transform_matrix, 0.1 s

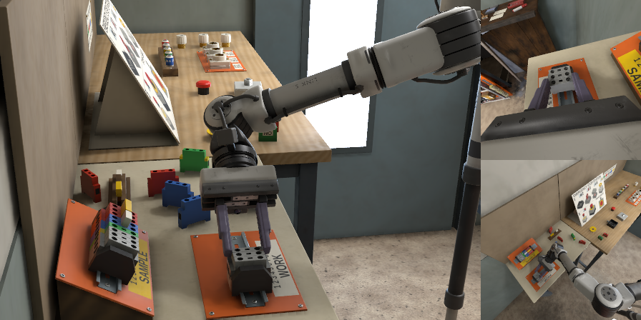R 729 472 56, -6 84 -54, 100 7 0, 43. Base. Camera 811 1336 539, -8 -92 -38, -100 8 1
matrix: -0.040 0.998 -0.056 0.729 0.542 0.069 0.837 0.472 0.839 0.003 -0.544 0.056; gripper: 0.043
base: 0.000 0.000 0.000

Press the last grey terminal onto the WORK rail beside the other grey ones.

matrix: -0.040 0.998 -0.056 0.729 0.542 0.069 0.838 0.471 0.839 0.003 -0.543 0.056; gripper: 0.055
